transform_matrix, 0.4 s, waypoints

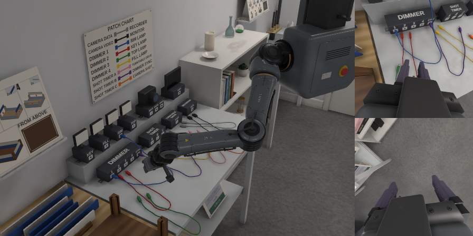R 448 -490 176, 0 0 -100, 0 -100 0, 94. L 134 723 152, 65 2 -76, 3 -100 0, 26. Base. Camera -1008 1194 1126, 76 -40 -51, -47 -88 0
right matrix: 1.000 -0.001 0.000 0.448 -0.001 -1.000 0.001 -0.490 0.000 -0.001 -1.000 0.176; gripper: 0.094
left matrix: 0.763 0.030 0.646 0.134 0.023 -1.000 0.019 0.723 0.646 0.000 -0.763 0.152; gripper: 0.026
base: 0.000 0.000 0.000

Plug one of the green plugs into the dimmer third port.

right matrix: 1.000 -0.001 0.000 0.448 -0.001 -1.000 0.000 -0.489 0.000 0.000 -1.000 0.176
left matrix: 0.765 -0.029 0.643 0.093 -0.024 -1.000 -0.017 0.737 0.644 -0.002 -0.765 0.085
